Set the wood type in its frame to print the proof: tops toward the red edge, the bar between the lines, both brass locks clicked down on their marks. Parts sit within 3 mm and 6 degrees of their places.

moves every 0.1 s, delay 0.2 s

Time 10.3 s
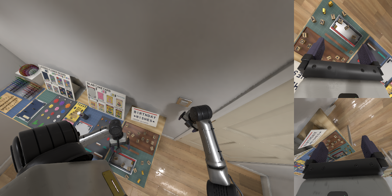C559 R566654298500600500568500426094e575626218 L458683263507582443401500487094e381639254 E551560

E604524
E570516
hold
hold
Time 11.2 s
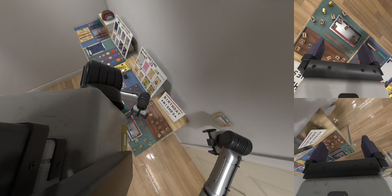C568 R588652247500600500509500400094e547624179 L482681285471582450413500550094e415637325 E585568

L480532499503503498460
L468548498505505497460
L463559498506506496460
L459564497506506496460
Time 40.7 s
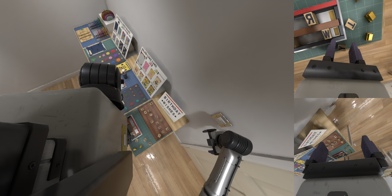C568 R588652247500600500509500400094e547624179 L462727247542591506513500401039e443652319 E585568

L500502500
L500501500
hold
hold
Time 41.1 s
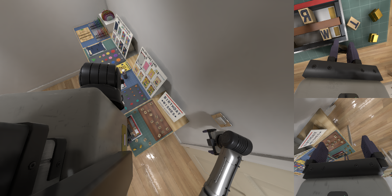C568 R588652247500600500509500400094e547624179 L462731247542591507515500401025e443652318 E585568

L500501500500500500493
L500501500500500500504
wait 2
L500488500
L500477501500501500500
L500475508500506500500
L501481517500514500500
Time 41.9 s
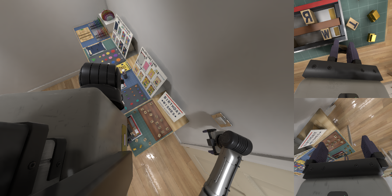C568 R588652247500600500509500400094e547624179 L462727247542591506515500401025e442652318 E585568

L503489530500525500500
L503496541500535500500
L502500547500539500500
L501501547500540500500
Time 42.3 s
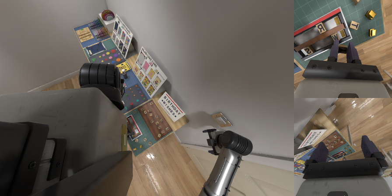C568 R588652247500600500509500400094e547624179 L462720256542591495488500401025e446648331 E585568

L499500546499539500500e535466548
L499500546499538501500e533466542
L499502539500532501500
L499504529500524500500
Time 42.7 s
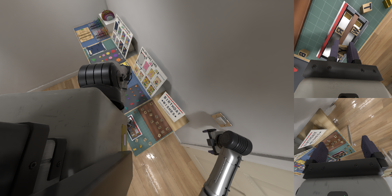C568 R588652247500600500509500400094e547624179 L462721279530591470430500429025e462632358 E585568

L499505516500514500500
L500505509500507500500
hold
hold
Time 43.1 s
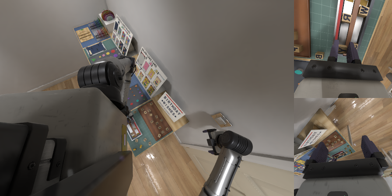C568 R588652247500600500509500400094e547624179 L462722287522591464415500447025e467626363 E585568

hold
L497505505
L495510510
L495512509
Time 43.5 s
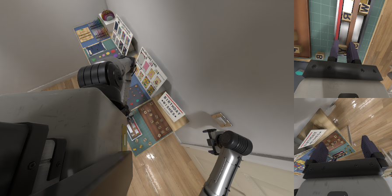C568 R588652247500600500509500400094e547624179 L462723288522591464414500448025e467626363 E585568

L497512504
L498511501
L499509501500500500514
L500505501500500500510
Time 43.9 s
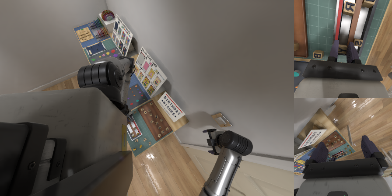C568 R588652247500600500509500400094e547624179 L460728291522591464414500448025e465627363 E585568

hold
hold
hold
hold
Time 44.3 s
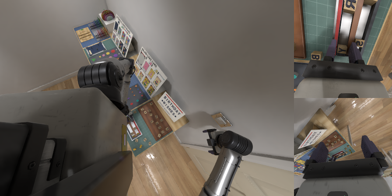C568 R588652247500600500509500400094e547624179 L460730291522591464414500448039e465628362 E585568

hold
hold
L500491500
L502483498500499500504
L511483489500493500500
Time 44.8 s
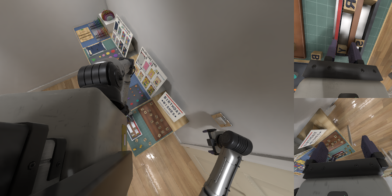C568 R588652247500600500509500400094e547624179 L460729291522591464414500448035e465628362 E585568

L523488476500485500500
L535494463500478500500
L542499457500474500500
L544500453500471500500
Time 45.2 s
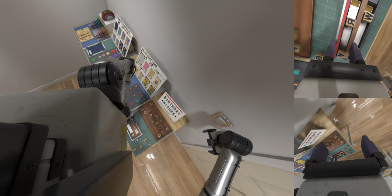C568 R588652247500600500509500400094e547624179 L466723284527591467423500436039e466628362 E585568

L544500453500471500500
L544500454500471500500
L544500455501471500500
L543500455501471500500
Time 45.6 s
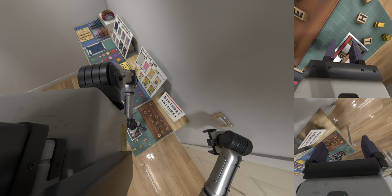C568 R588652247500600500509500400094e547624179 L485723265538591481456499410039e468640348 E585568

L541500456500472500500
L534502464500477500500
L525504474500483500500
L515505485500489499500
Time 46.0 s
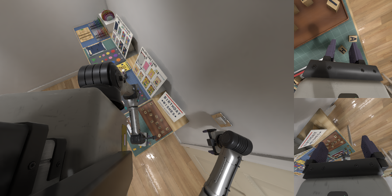C568 R588652247500600500509500400094e547624179 L503723246542591498496500400039e470652325 E585568

L507505492500495499500
hold
L501501500500500500500
hold
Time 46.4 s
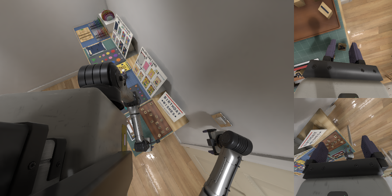C568 R588652247500600500509500400094e547624179 L509725240542591504510500400039e472656313 E585568

hold
L500509500
L500517501500501500481
L499515500
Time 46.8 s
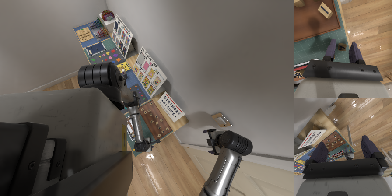C568 R588652247500600500509500400094e547624179 L509726240542591504510500400039e472656313 E585568

L500507500
L500502500
hold
hold
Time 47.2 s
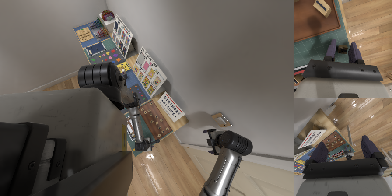C568 R588652247500600500509500400094e547624179 L509731240542591504509500400032e472656311 E585568

hold
hold
L500500500500500500493
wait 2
L500488500
L499477501500498500504
L494475509500491500500
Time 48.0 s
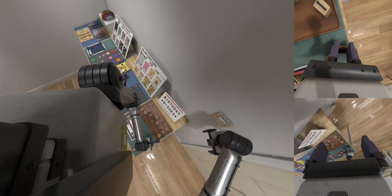C568 R588652247500600500509500400094e547624179 L509731240542591504509500400025e472656311 E585568

L486480518500481500500
L473489532501466500500e467498509
L463497543501452500500
L457500549501446500500
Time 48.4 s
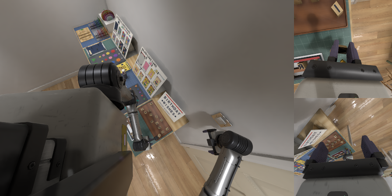C568 R588652247500600500509500400094e547624179 L503721248539591515536500407025e464655316 E585568

L454500549501445500500
L454500547501445500500
L453501546501445500500
L452501545501445500500
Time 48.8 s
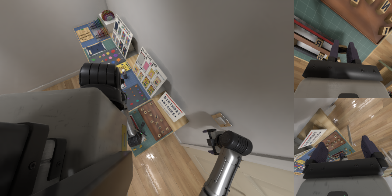C568 R588652247500600500509500400094e547624179 L487721265520591536587500452025e447653318 E585568

L453500542501446500500
L462502533501456500500
L473504524501468500500
L484505514501480500500
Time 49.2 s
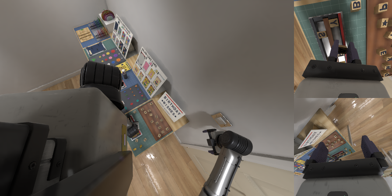C568 R588652247500600500509500400094e547624179 L467721283488591540596500528025e427646321 E585568

L492504506500490500500
L497503501500496500500
hold
hold
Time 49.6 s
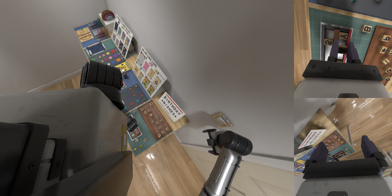C568 R588652247500600500509500400094e547624179 L461723288478591536586500552025e419642321 E585568

hold
L497505506
L494509511
L494512510
L497512505
